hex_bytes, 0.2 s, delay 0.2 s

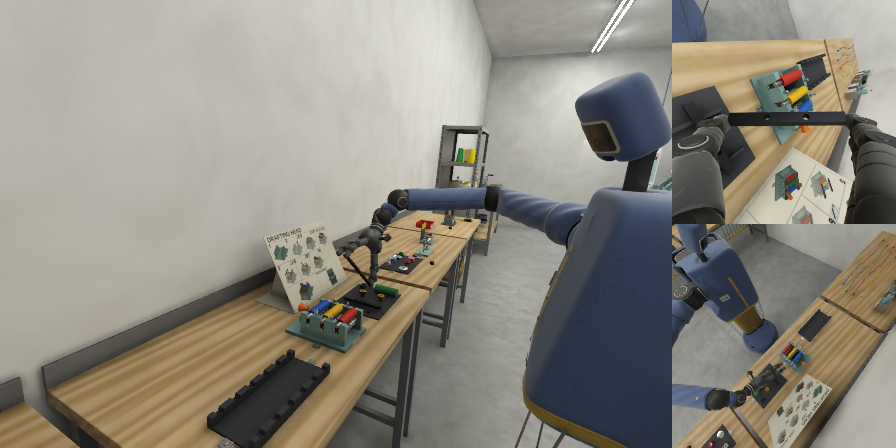R 107 425 1187, -37 62 -69, -64 -71 -29, 152, tips 0 -83 179, 15 89 178, -15 101 174. Base. Camera 1455, 1 21 98, 100 -5 0

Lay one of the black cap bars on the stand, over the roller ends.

8A38859667C5868C33136800800800800800800800800800800800800
